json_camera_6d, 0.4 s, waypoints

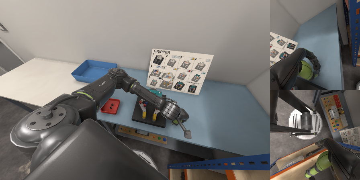R 201 613 354, 18 97 16, -23 -12 97, 96, tips 15 -12 123, 21 106 124, 4 106 125, -13 107 122, -28 104 102. L 251 194 540, 1 65 76, -93 28 -22, 22, tips 15 -26 124, 23 -62 125, 6 -63 125, -10 -41 57, -22 -42 52. Base. Head 33 49. Camera 1425, 0 -66 -76
{"right": {"position": [0.201, 0.613, 0.354], "rotation": [-0.956, 0.207, -0.205, -0.233, -0.119, 0.965], "gripper": 0.096, "thumb": [0.015, -0.012, 0.123], "index": [0.021, 0.106, 0.124], "middle": [0.004, 0.106, 0.125], "ring": [-0.013, 0.107, 0.122], "little": [-0.028, 0.104, 0.102]}, "left": {"position": [0.251, 0.194, 0.540], "rotation": [0.355, 0.705, -0.614, -0.935, 0.275, -0.224], "gripper": 0.022, "thumb": [0.015, -0.026, 0.124], "index": [0.023, -0.062, 0.125], "middle": [0.006, -0.063, 0.125], "ring": [-0.010, -0.041, 0.057], "little": [-0.022, -0.042, 0.052]}, "base": [0.000, 0.000, 0.000], "head": [0.578, 0.857]}

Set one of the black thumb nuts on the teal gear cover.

{"right": {"position": [0.201, 0.613, 0.354], "rotation": [-0.957, 0.208, -0.204, -0.232, -0.118, 0.966], "gripper": 0.096, "thumb": [0.015, -0.012, 0.123], "index": [0.021, 0.106, 0.124], "middle": [0.004, 0.106, 0.125], "ring": [-0.013, 0.107, 0.122], "little": [-0.028, 0.104, 0.102]}, "left": {"position": [0.245, 0.144, 0.508], "rotation": [0.424, 0.683, -0.595, -0.905, 0.329, -0.269], "gripper": 0.007, "thumb": [0.015, -0.038, 0.121], "index": [0.023, -0.057, 0.123], "middle": [0.006, -0.056, 0.123], "ring": [-0.010, -0.042, 0.056], "little": [-0.021, -0.042, 0.051]}, "base": [0.000, 0.000, 0.000], "head": [0.577, 0.856]}
